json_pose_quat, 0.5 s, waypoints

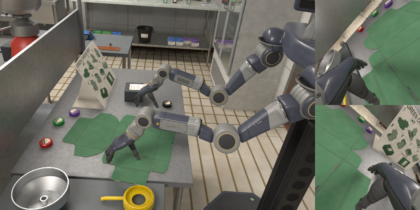R 642 -277 60, -14 -1 -99, 97 -20 -14, 96, tips 15 -12 123, 21 106 124, 4 106 125, -13 107 122, -28 104 102. L 709 149 62, -13 6 -99, -99 10 14, 96, tips 15 12 123, 21 -106 124, 4 -106 125, -13 -107 122, -28 -104 102. Base. Camera 588 966 840, 0 -85 -53, -100 -3 6
{"right": {"position": [0.642, -0.277, 0.060], "rotation": [0.040, -0.772, -0.631, 0.061], "gripper": 0.096, "thumb": [0.015, -0.012, 0.123], "index": [0.021, 0.106, 0.124], "middle": [0.004, 0.106, 0.125], "ring": [-0.013, 0.107, 0.122], "little": [-0.028, 0.104, 0.102]}, "left": {"position": [0.709, 0.149, 0.062], "rotation": [0.029, 0.669, -0.740, -0.066], "gripper": 0.096, "thumb": [0.015, 0.012, 0.123], "index": [0.021, -0.106, 0.124], "middle": [0.004, -0.106, 0.125], "ring": [-0.013, -0.107, 0.122], "little": [-0.028, -0.104, 0.102]}, "base": [0.000, 0.000, 0.000]}

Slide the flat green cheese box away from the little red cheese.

{"right": {"position": [0.646, -0.258, 0.026], "rotation": [0.040, -0.772, -0.631, 0.060]}, "left": {"position": [0.706, 0.162, 0.025], "rotation": [0.030, 0.672, -0.737, -0.066]}}
